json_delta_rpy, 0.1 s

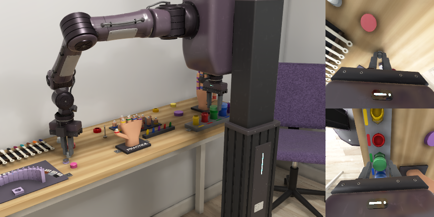R 284 -180 836, 0 0 -100, 99 15 0, 49. L 318 522 783, 0 0 -100, -74 -67 0, 13. Base. Camera -920 921 1364, 79 -53 -31, -56 -83 -1

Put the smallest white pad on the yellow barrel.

{"right": {"position": {"x": 1.1, "y": 0.3, "z": 8.1}, "rotation": {"roll": 0.2, "pitch": 0.1, "yaw": -0.8}}, "left": {"position": {"x": 0.1, "y": -3.0, "z": 6.4}, "grip": 0.10}}
